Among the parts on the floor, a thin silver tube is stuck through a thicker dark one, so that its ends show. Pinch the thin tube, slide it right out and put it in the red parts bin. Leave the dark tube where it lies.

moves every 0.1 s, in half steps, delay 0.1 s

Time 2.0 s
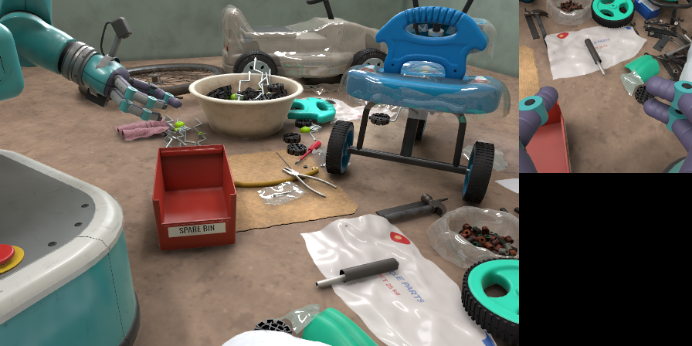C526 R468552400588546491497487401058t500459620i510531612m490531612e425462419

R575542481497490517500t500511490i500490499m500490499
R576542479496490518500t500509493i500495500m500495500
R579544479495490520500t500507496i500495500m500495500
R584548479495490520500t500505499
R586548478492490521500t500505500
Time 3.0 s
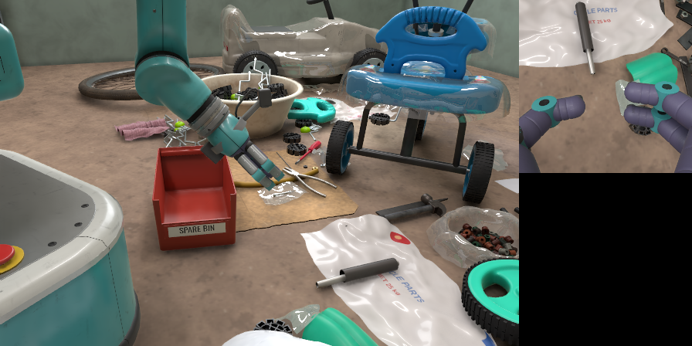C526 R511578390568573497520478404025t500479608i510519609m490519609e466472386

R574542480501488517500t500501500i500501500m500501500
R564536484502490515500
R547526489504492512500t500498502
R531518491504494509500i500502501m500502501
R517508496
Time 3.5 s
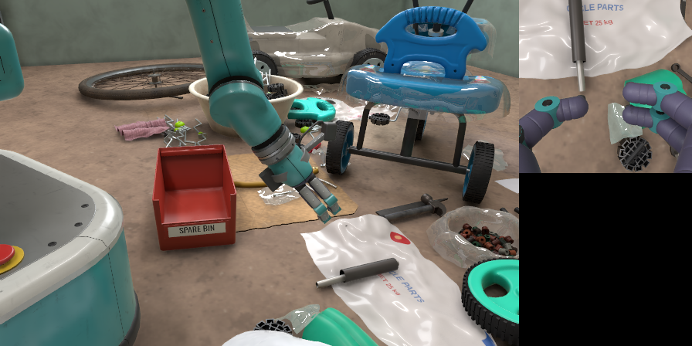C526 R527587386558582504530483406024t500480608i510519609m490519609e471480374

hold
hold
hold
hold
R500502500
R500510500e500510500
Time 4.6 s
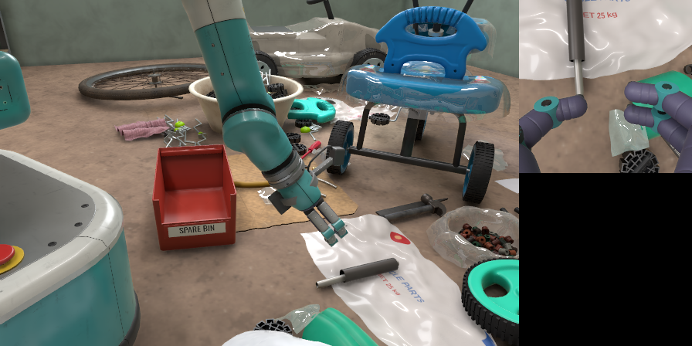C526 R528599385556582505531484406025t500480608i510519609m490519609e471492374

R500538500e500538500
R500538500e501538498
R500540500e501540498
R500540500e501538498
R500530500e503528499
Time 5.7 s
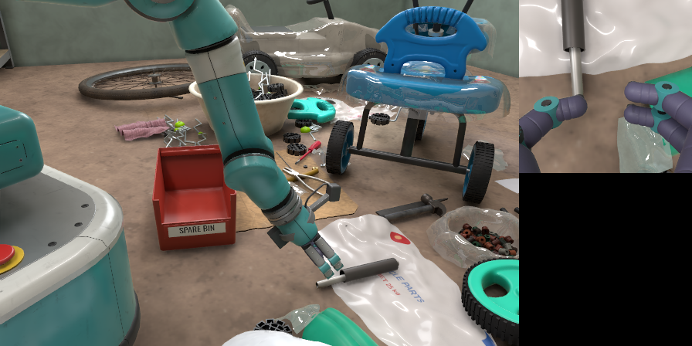C526 R528611385557582505531484406025t500480608i510519609m490519609e471504374

R508524514504502505500
R512536522507502507500
R515544526511500509500
R514542523511498509500
R511534516510498506500
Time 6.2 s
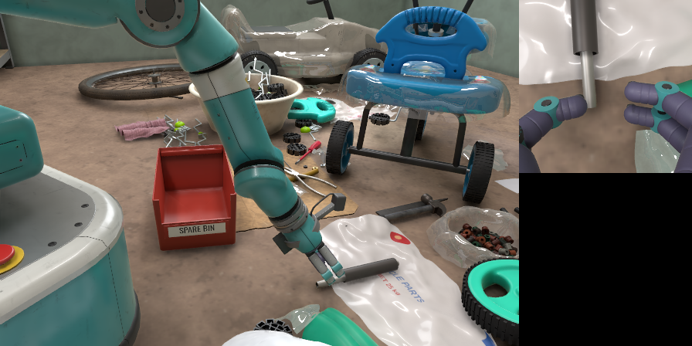C526 R531619390552585509532491406025t500480608i510519609m490519609e469516374

R510530511507498504500
R507528507504498500500
R505524503
R503520502501498498500
R502512501
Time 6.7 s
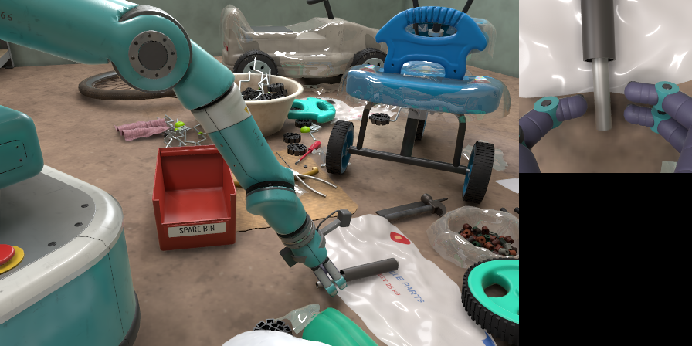C526 R532627392550586514533496406025t500480608i510519609m490519609e467526372

hold
hold
Rt500505500i500496500m500496500
Rt500506500i500490500m500490500
Ri500495500m500492500
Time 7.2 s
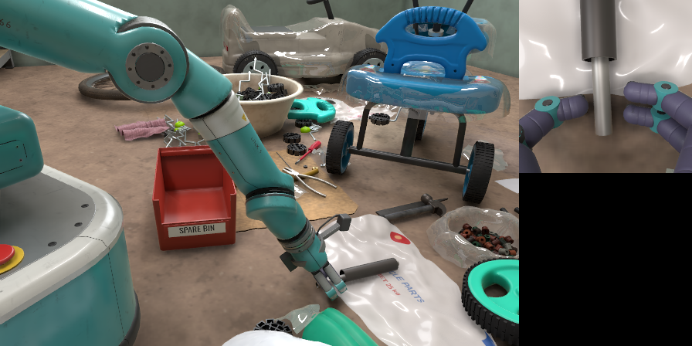C526 R532628392550586514534496406019t500483608i510516609m490516609e467526372

Rt500503500i500495500m500495500
Rt500502500i500496500m500496500
Rt500502500
Rt500503500
Rt500500499i500499499m500499499
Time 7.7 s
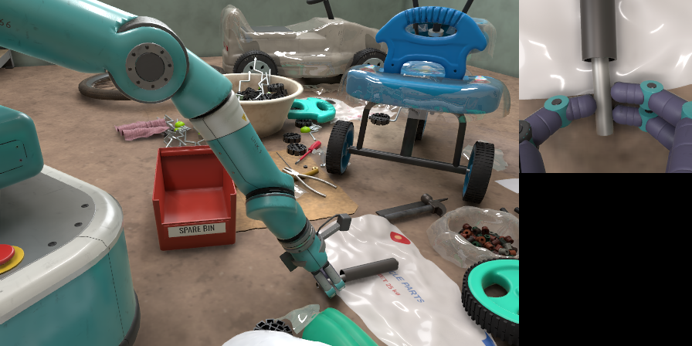C526 R532628392550586514534496406009t500487609i510510609m490511609e467526372

Rt500502497i500498498m500497498
Rt500504496i500496497m500495497
R502498501t500503498i500498499m500497499
R500494500498500496500t500502499
R496490500496500495500
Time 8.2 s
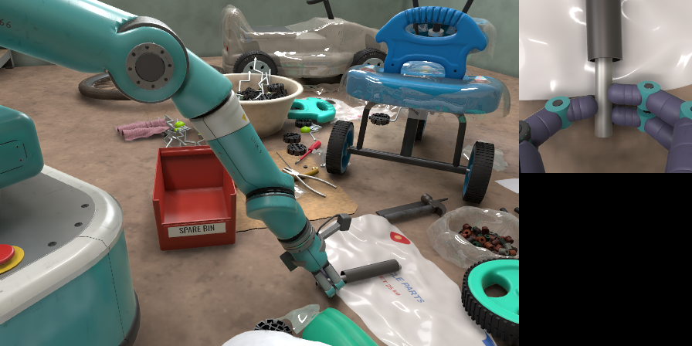C526 R532627392550585514534495406007t500487607i510508608m490510609e467526372

R488492497493500496500t500504498i500498499m500497498
R476494492490500496500
R461494487488502497500t500505498i500496499m500495498
R449494483487502499500
R451498484491500499500t500502499i500499500m500496499
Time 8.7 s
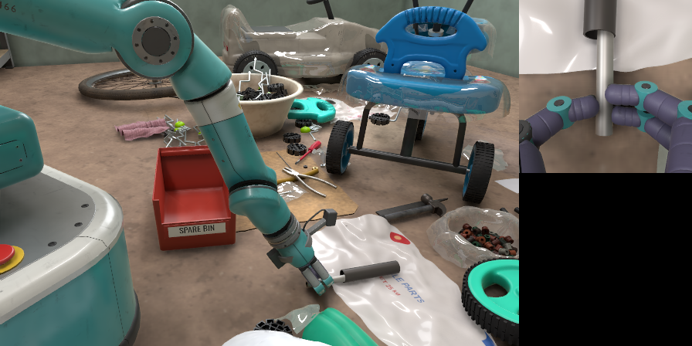C526 R525625390553584506533486407005t500489607i510505607m490510609e468518376

R464502487i500501501
R478508493t500501499m500497499
R490512496t500501500m500498500
R497510498t500501500i500499500m500499500
Rt500499500i500500499m500501500
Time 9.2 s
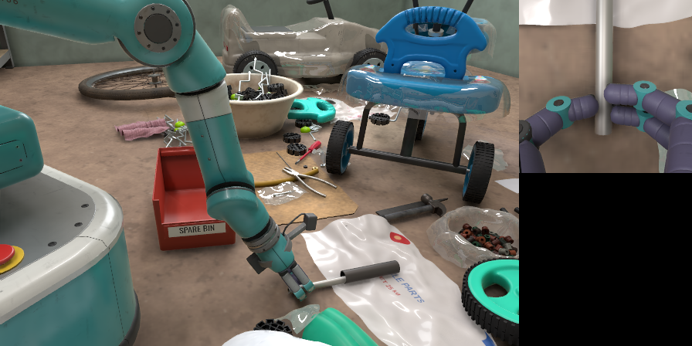C526 R519627388553584505533485407005t500488608i510506608m490509609e468517376

Rt500498499i500502499m500503499
Rt500496500i500504500m500504500
Rt500495500i500508501m500506500
Rt500497500i500508501
Rt500498500i500507501
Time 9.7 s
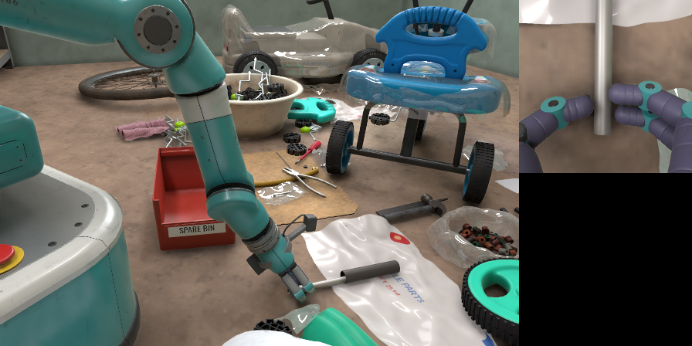C526 R519627388553584505533485407015t500483608i510512608m490514609e468518376

Ri500504501
hold
R500500500502500501500i500501501
R502500501504500505500
R503500499504502509500
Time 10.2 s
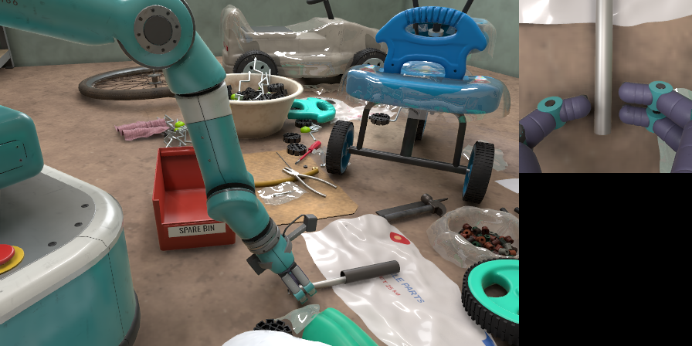C526 R519627388552585506533486407019t500483608i510516609m490516609e468517376

R506498501507502516500
R510498504509502520500
R512500503511500524500
R514500504510500525500
R516502505507500523500
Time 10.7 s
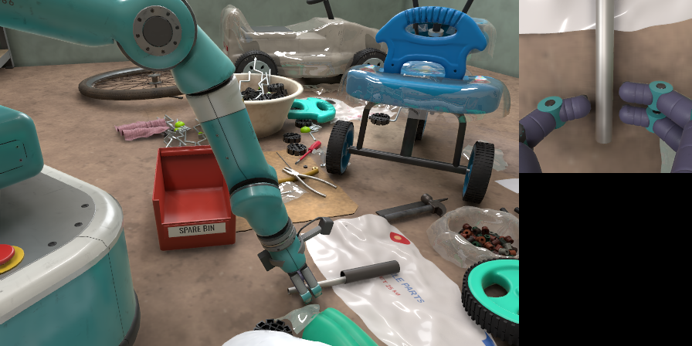C526 R522627389536592512533499406019t500483608i510516609m490516609e469518372

R514502504505500519500
R511502502502498515500
R508502503500498512500
R504502500500500507500
hold
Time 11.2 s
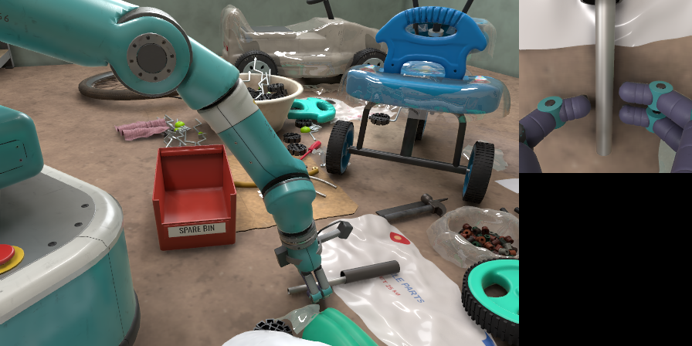C526 R524628389524596514534505406019t500483608i510516609m490516609e468524369

R500500500500500500500
hold
hold
Rt500505500i500496500m500496500
Ri500495500m500495500
Rt500505500i500495500
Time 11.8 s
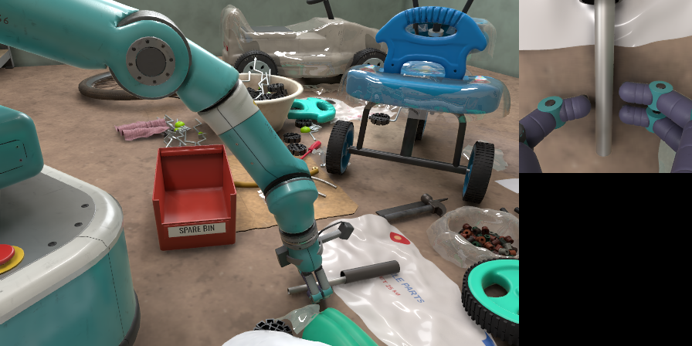C526 R524628389524596514534505406016t500485608i510514609m490514609e468524369

Rt500503500i500495500m500495500
Rt500503500i500495500m500495500
Rt500503500i500495500m500495500
Rt500499500i500499500m500499500
Rt500505496i500495497m500496497
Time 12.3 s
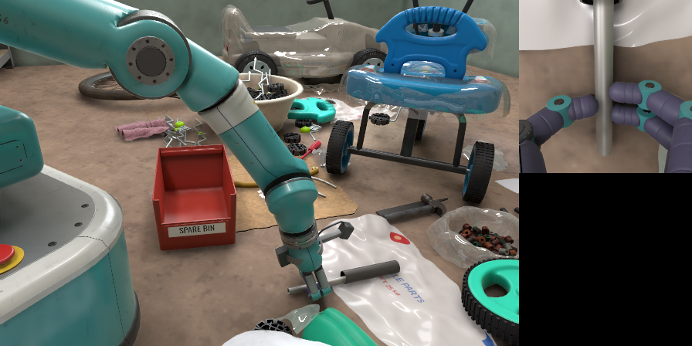C526 R524628389524596514534505406007t500488609i510509610m490509610e468524369

Rt500510492i500491494m500492494
Rt500514489i500488491m500489492
Rt500514490i500488492m500489493
R500498500502500501500t500515490i500487492m500487493
R498496499503502502500
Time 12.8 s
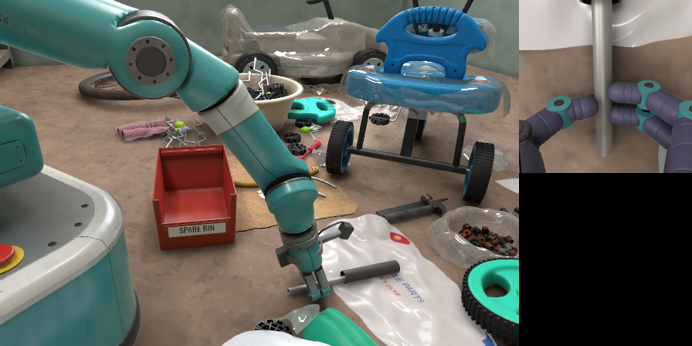C526 R524628389524596514534505406006t500488608i510509609m490509609e468524369

R497494498502502501500t500514490i500488492m500489493
R494492499t500511492i500490494m500491495
R486494496498500499500
R474498493496500500500
R461498487494500499500
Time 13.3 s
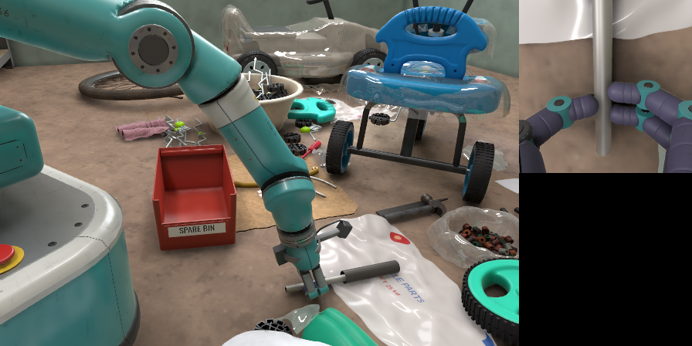C526 R522627389524596514533506406006t500488608i510509610m490508609e470519370

R451500484494500499500
R445500482492500497500
R445498482492500495500
R455498486492500495500
R467498489493500496500
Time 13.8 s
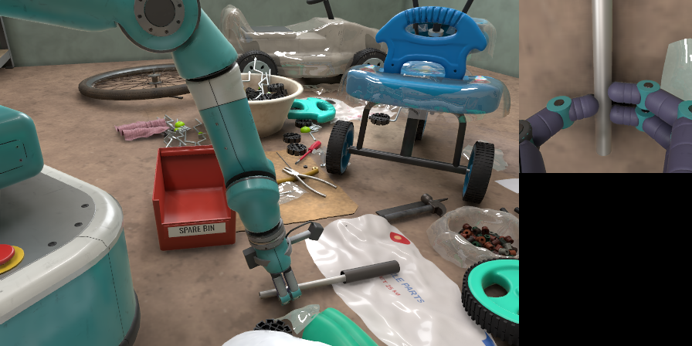C526 R509626384527596508533498406006t500488608i510509610m490508609e471510373

R482490496494498494500
R489476503494496491500
R490454508494494487500
R488434511493494484500
R488422516493494484500
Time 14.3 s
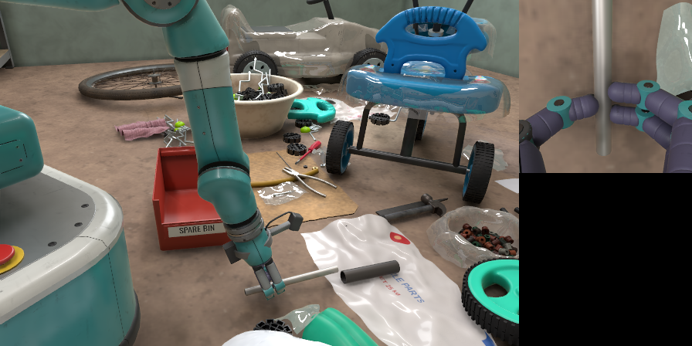C526 R505619384535594504535490407006t500488608i510509610m490508609e470500377

R488424516493494484500t500512492
R488442511494494487500t500514491i500489493m500490494
R491462506495496492500t500515489i500487492m500488493
R496482502498498496500i500487491m500488492
hold
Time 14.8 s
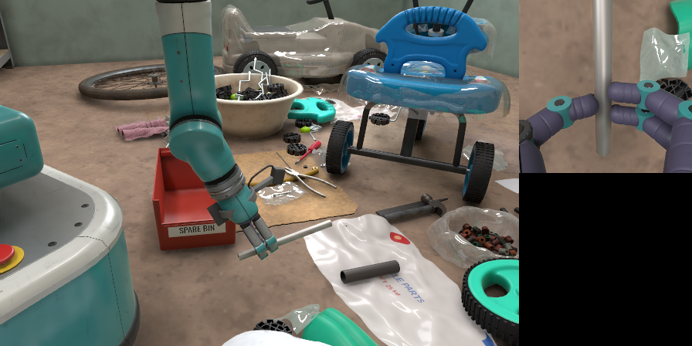C526 R502604387545589501538482409006t500488609i510509610m490509609e467488382

R500500500t500516488
hold
hold
R497492505498496499500
R490482513496492500500
R482468524496484500500
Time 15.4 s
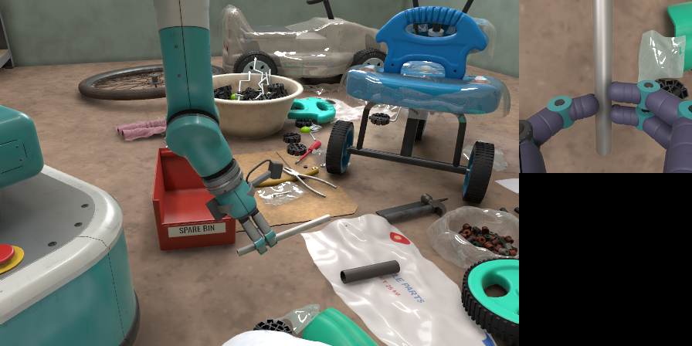C526 R501602388545589501541480411006t500488609i510509610m490509609e466487383

R476456535496478500500
R471446543494472499500
R468444548495470497500
R465448553495466497500
R461454558494464499500
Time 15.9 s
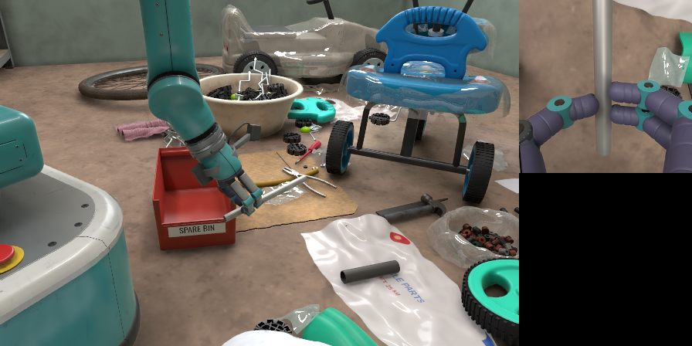C526 R493589400546588508561475425006t500488609i510509610m490509609e458474389

R456466562493464500500
R454476566493464500500
R451486571493462500500
R449494574493462503500
R447498578495462504500
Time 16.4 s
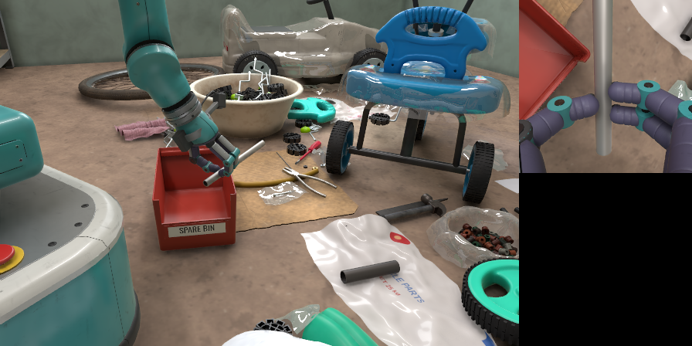C526 R481584418542589517582471451006t500488609i510509610m490509609e448468399

R447500578495462504500
R448504576494462506500
R451514571494464510500
R460538557493472519500
R472562541493480526500
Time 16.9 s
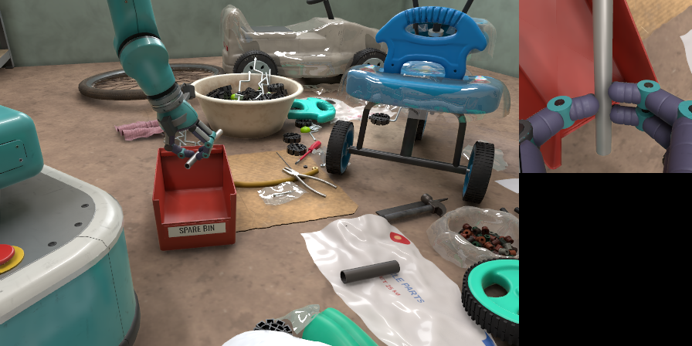C526 R467587436528593522595476481006t500488609i510509610m490509609e440472407

R486580522490490531500
R497586508490498531500
R499584509491500525500
R500576514497500517500
R500570514499500509500
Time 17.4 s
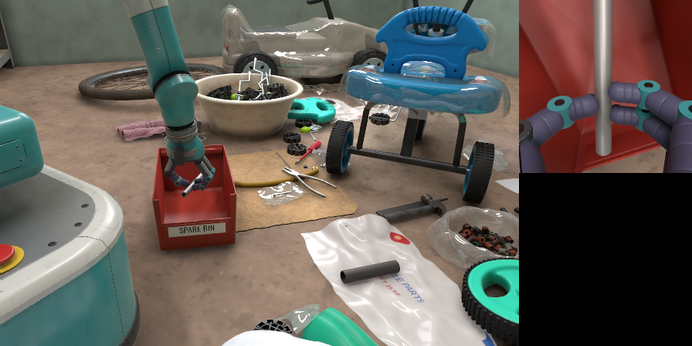C526 R465609440504599516599498486006t500488609i510509610m490509609e446493409

R500564512500500504500
R499550506502500501500
R499538502
R502530501503500499500t500514489i500488492m500489494
R502528501503500499500t500512491i500490494m500492495
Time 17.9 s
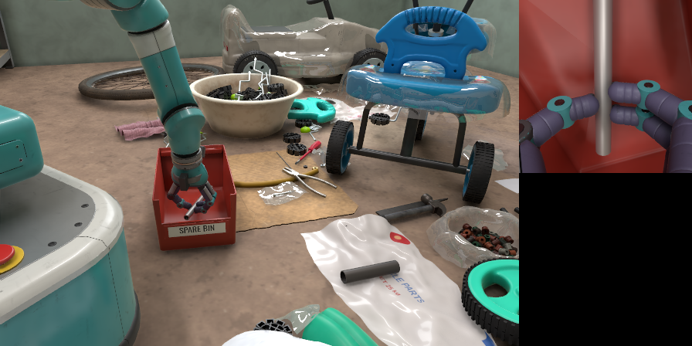C526 R464622441502599516599500486006t500488609i510509610m490509609e446507409

R500524500503500499500
R500522500503500499500
R500514500
hold
hold
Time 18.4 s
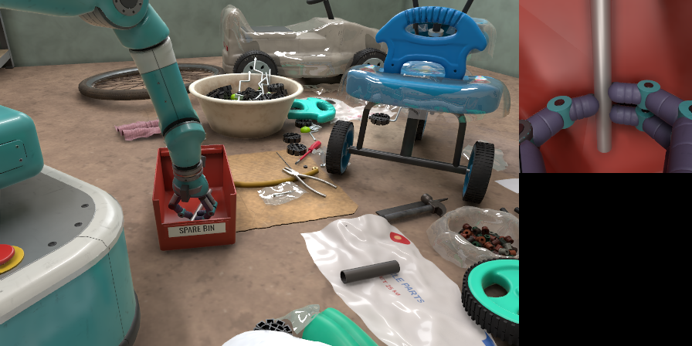C526 R465626441503598518599500486006t500488609i510509609m490509610e446511408

hold
Rt500506496i500495498m500496498
R500498500t500500499i500499500m500499500
Rt500498500i500501500m500502500
Rt500497500i500503500m500503500
Rt500496500i500505500m500505500
R500498500t500493500i500509500m500509500
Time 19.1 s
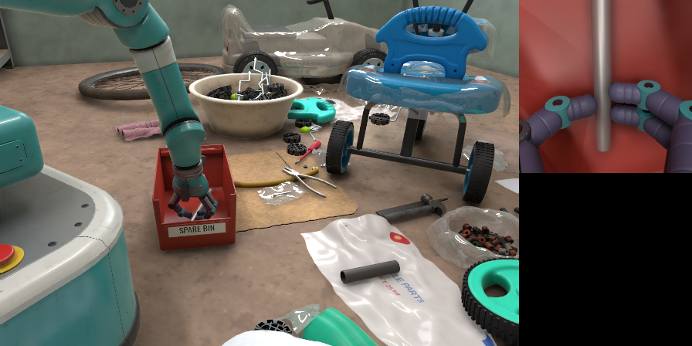C526 R465626441503598518599500486010t500486609i510510609m490510610e446511408

R500492500t500495500
R500484500m500505499
R501474498498500499500
R500464496
R500446493499500497500
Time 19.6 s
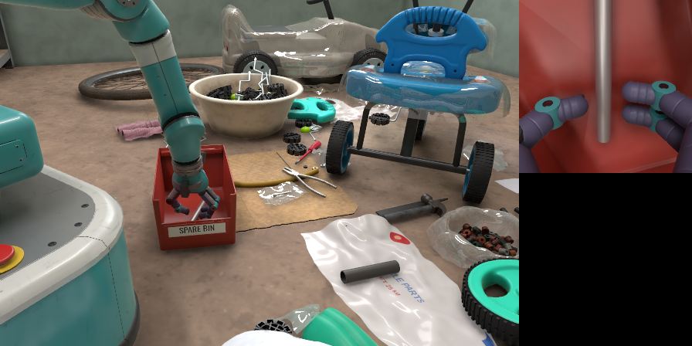C526 R465622441503598517599499486023t500481608i510518609m490518609e446505409

R501428491499500494500
R502412489500500493500
R504404486502502489500
R507400485504504482500
R508402484508506476500
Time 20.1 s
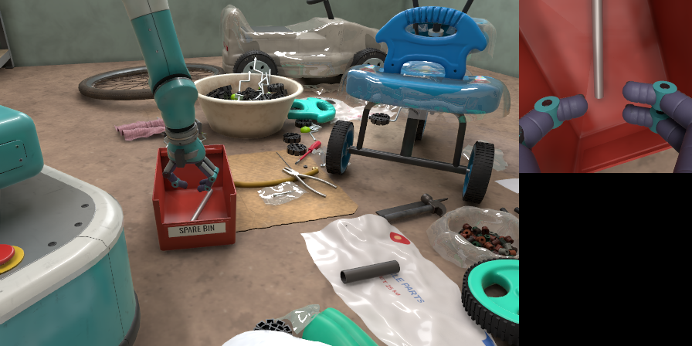C526 R466601438511598518599492485023t500480609i510518610m490518609e444482408

R508412484509506475500
R507426485508506476500
R506446490504504482500
R504466493503504488500
R502484497501502494500
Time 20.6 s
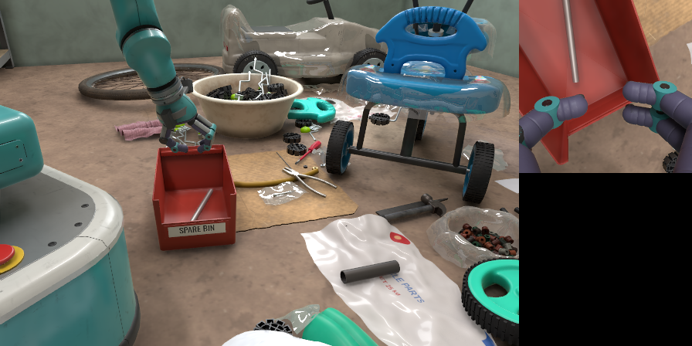C526 R468581436530592524595474480024t500480609i510518610m490518609e439466404

hold
hold
hold
hold
hold
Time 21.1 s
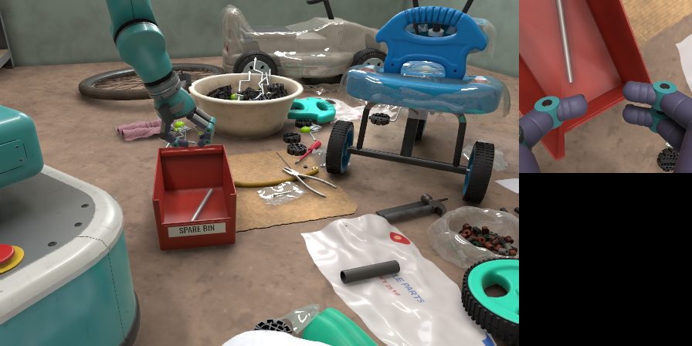C526 R468580435532592524594473479024t500480609i510518610m490518609e438465404

hold
hold
hold
hold
hold
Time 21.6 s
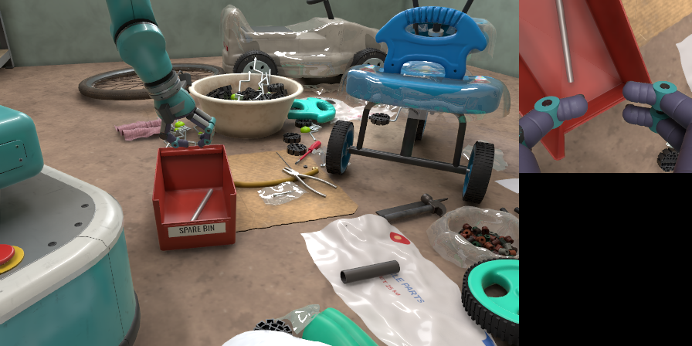C526 R468580435532592524594473479024t500480609i510518610m490518609e438465404

done
